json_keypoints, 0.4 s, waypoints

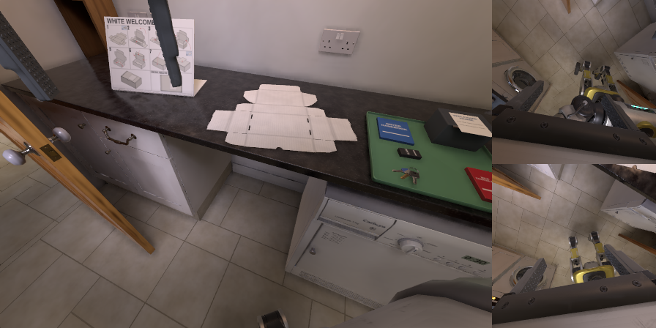R 337 59 322, 0 0 -100, 0 -100 0, 110. L 191 284 411, 0 0 -100, 0 -100 0, 110. Base. Head -15 46. Camera 118 -21 394, 67 -18 -72, -26 -96 0
{"right": {"points": [336.6, 59.1, 441.8, 336.6, 124.2, 321.8, 336.5, -5.8, 321.7]}, "left": {"points": [191.1, 284.2, 531.1, 191.0, 219.1, 411.2, 191.0, 349.1, 411.1]}, "base": [0.0, 0.0, 0.000], "head": [-0.267, 0.801]}

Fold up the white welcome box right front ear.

{"right": {"points": [336.3, 58.6, 441.8, 336.3, 123.6, 321.9, 336.3, -6.4, 321.8]}, "left": {"points": [191.0, 283.5, 531.3, 191.0, 218.4, 411.3, 191.0, 348.4, 411.3]}, "base": [97.9, -11.8, -0.230], "head": [-0.265, 0.800]}
